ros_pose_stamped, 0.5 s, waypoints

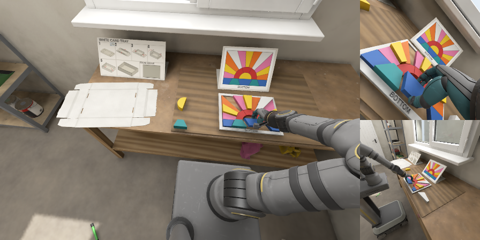R 399 -158 71, 0 0 -100, 100 1 0, 35, tips 12 15 105, 18 62 105, 4 62 105. Base. Camera 6 165 691, 51 5 -86, 10 -100 0
pose: {position: {x: 0.3992, y: -0.1576, z: 0.0705}, orientation: {x: -0.705, y: -0.710, z: -0.002, w: 0.001}}
gripper: {position: 0.0346}
thumb: {thumb_x: 0.0122, thumb_y: 0.0148, thumb_z: 0.1045}
index: {index_x: 0.0177, index_y: 0.0617, index_z: 0.1054}
middle: {middle_x: 0.0038, middle_y: 0.0622, middle_z: 0.1051}
base: {forward: 0.0000, left: 0.0000, turn_left: 0.000}

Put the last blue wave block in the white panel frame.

pose: {position: {x: 0.3995, y: -0.1575, z: 0.0575}, orientation: {x: -0.701, y: -0.713, z: -0.002, w: 0.001}}
gripper: {position: 0.0197}
thumb: {thumb_x: 0.0127, thumb_y: 0.0268, thumb_z: 0.1025}
index: {index_x: 0.0175, index_y: 0.0539, index_z: 0.1036}
middle: {middle_x: 0.0038, middle_y: 0.0585, middle_z: 0.1041}
